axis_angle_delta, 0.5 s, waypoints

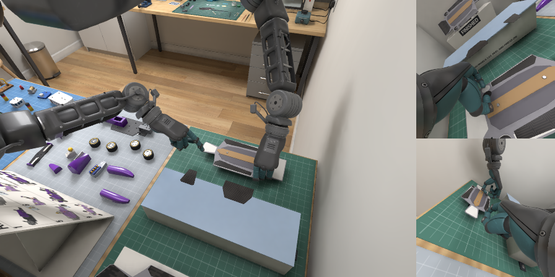R 200 -56 901, 19 -1 -98, 98 -7 19, 0, tips 33 78 95, 29 110 121, 6 40 64, -10 38 58. L 455 -47 881, 1 0 -100, 1 100 0, 11, tips 18 -28 106, 18 -65 108, 6 -43 74, -10 -40 66. Base. Camera 468 -461 1470, -27 62 -74, 92 38 -2

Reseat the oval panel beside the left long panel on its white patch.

right position: 0.0 0.0 0.0; thumb: 0.0 0.0 0.0; index: 0.0 0.0 0.0; middle: 0.0 0.0 0.0; ring: 0.0 0.0 0.0
left position: 0.0 -0.2 0.3; rotation: -1.00 0.00 -0.01 2.5; gripper: 1.1; thumb: 0.0 0.0 0.0; index: 0.0 0.0 0.0; middle: 0.0 0.0 -0.1; ring: 0.0 0.0 0.0
base: 0.0 0.0 0.0
